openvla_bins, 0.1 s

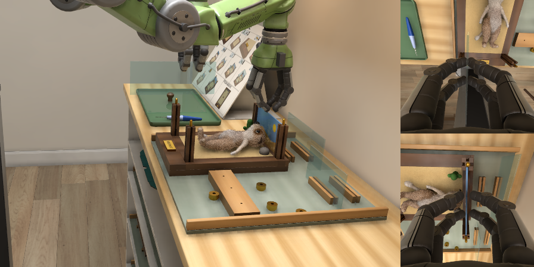R 165 -71 1167, -4 93 35, 96 -6 27, 8, tips 18 -12 146, 18 12 146, -18 11 146, -18 -11 145. L -21 -161 1135, -7 94 34, 25 34 -91, 0, tips 19 6 146, 18 -6 146, -18 -6 146, -18 6 146. Base. Camera 455, 7 -94 -34

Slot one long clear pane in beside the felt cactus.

132 127 127 129 110 122 31 128 128 128 128 128 128 128 128 128 128 128 128 128 128 128 128 128 128 0 128 128 128 128 128 128 128 128 128 128 128 128 128 128 128
